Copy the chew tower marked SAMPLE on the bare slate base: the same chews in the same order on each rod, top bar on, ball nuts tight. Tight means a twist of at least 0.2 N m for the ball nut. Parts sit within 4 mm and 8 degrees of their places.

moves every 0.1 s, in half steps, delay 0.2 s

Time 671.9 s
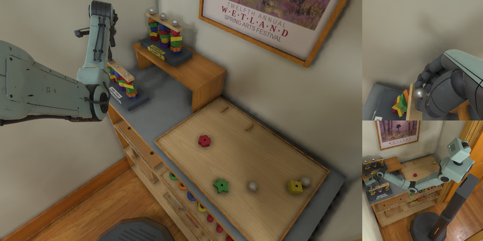C550 R415627453498600502466497594017t515538648i532573650m508575649r487549571e435596344

R498502500500568500500t508508498i498495498m500497499r500501498
R498504500498568498500r500502499
R500506500498566498500t504509498
R500506500498560498500t503512497i499494499m500494498
R500506498498540498500t502514496m500493497
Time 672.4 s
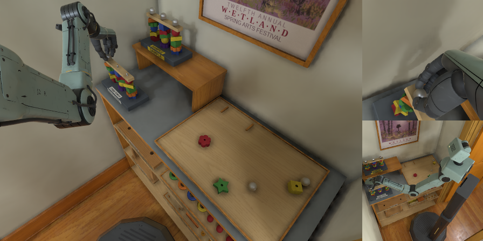C550 R415626453500600503536497593017t521538648i531573649m508575649r487552568e424596341

R502506498
Rt503512496
Rt502511497i499496499m499494498
Rt502509498i499497499m499495499
R502506498498498500500t501504499i499499499m500498499
R502506498498494500500t499500500i500501500m501500500
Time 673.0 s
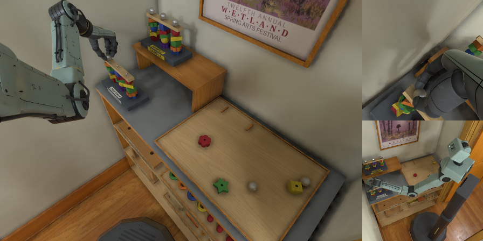C550 R414626453501600503551497586016t521538648i531572650m508575649r487552568e422595343

R502506496498478500500t500499500m501501500
R502506496498460500500m500501500
R502506498498446500500t500499500i500501500m500501500
R502506498498436500500t500498500i500502500m500503500
R502504498498430502500t500497500i500503500m500504500
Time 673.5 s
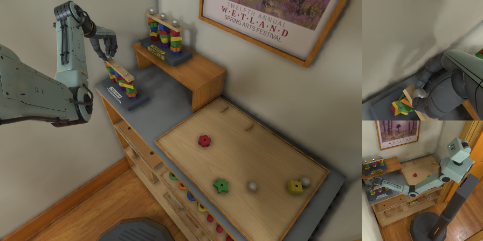C550 R415626453501600503527497596020t521536648i531574650m508577649r487552568e425597340

R502502498500430502500
R502500500500430502500t500499500m500501500
R502502500500436502500i500501500m500499500r500499502
R502502500500444502500t499499500i500502500m500499500r500497507
R502504500500460502500r500497508
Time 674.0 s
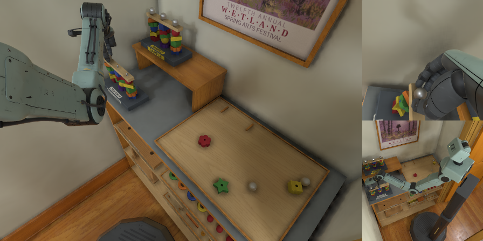C550 R415627453500600503469497595026t521534648i531577650m508580649r487552568e432597342

Ri499502500m500501500r500498508
Rr500499505
Rr500500503
Rr500500502
hold
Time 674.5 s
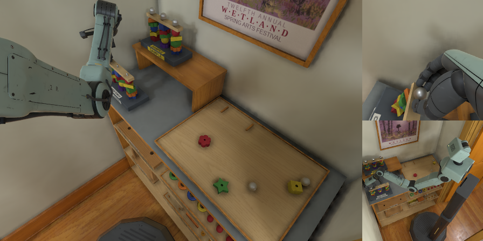C550 R415627453499600503449497586028t520533648i530580650m508580649r487548578e436594345

R500500500t499500501i500498500m500499501
Rt499504500i500495500m500495500
Rt500508500i500491500m500492500
Rt500505500i500495500m500495500
Rt500499500i500499500m500499500
Rt501512496i499494497m499495497r500500498
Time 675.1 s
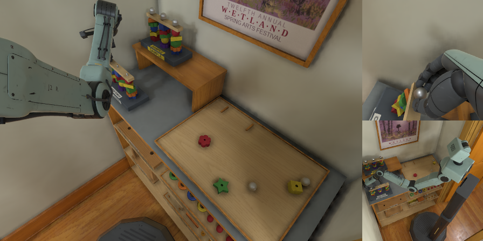C550 R415627453498600503449497586021t519536649i531575650m508576650r487548580e436594345

Rt503525492i498488496m499489495r500500496
Rt504532488i498484494m499485493
R500498500500502500500r500500496
R500498500500510500500i497483494m500485494r500500497
R498498500500522500500r500500497
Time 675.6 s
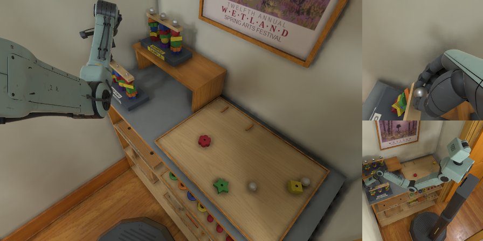C550 R415627453498600502449497586017t519538648i531574650m508574649r487549575e436594345

R498500500500538500500t504530488r500501497
R498500500500550500500r500501497
R500498500500556498500
R500500500500558498500t508530488i498486495m498484493r500501497
R502498500500558500500
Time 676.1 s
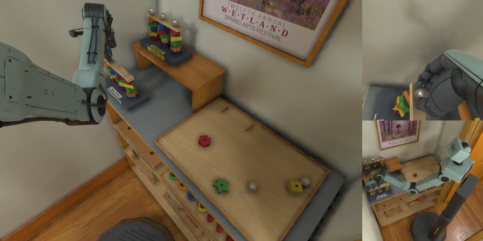C550 R415627453499600502479498598016t516539648i531572649m509575650r487550571e433597342

R502498498500556500500
R500498500500556500500t511530488m499483492r500502499
R500498500500556498500
R502496500500546498500
R502496500500534500500
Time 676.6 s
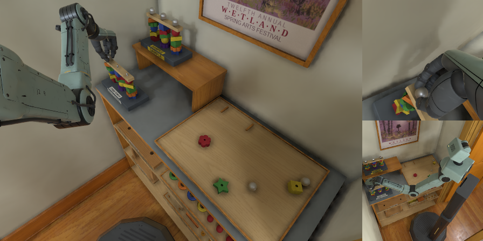C550 R414627453501600502537497593014t514540647i532572649m507575650r487552568e424597341

R502496500500518500500t513529489i496486495
hold
Rt515529489
hold
R502494498500498500500t511521493i497490496m500488495
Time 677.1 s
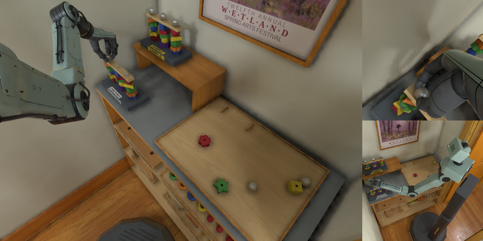C550 R414628453501600503551497586014t514540647i532571649m507575649r487552568e422595342

R502494500500486500500t500507498i499496499m500497499
R502492500500470500500t496500499i500499499m500501500
R502492500500452500500t496500499m500502500
R502494500500438500500i500500499m500502500
R502500498500432500500t499501500m500501500
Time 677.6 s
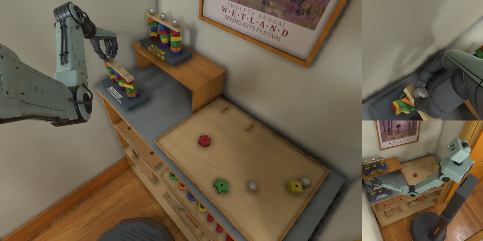C550 R415627453501600502531497595019t515537648i533574650m507576650r487552568e425597341

R502502498500430502500t499499500i500502500m500504500
R502502498500430502500t502495500i499505500m501505500r500498504
R502502500500430502500t504494501i499506501r500499506
R500502500500430502500t504496501i498505500m501501500r500499506
R500502498500432502500t503499501i499501500r500499506
